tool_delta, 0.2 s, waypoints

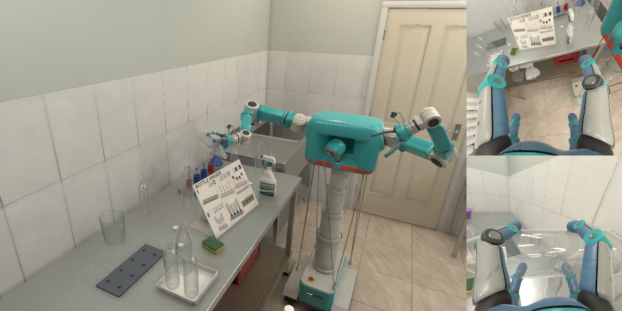R -112 631 1670, -88 1 -48, -37 62 69, 94, tips 0 -53 123, 53 0 123, 0 54 123, -53 0 123. L 674 507 1363, -69 67 28, 6 -34 94, 126, tips 0 73 123, 73 0 123, 0 -73 123, -73 0 123. Base. Camera 1041, 1 39 92, 100 -1 0

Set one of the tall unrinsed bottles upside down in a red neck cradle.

R511517504501499482485t500507500i487496500m501489500r511496500 B500500500
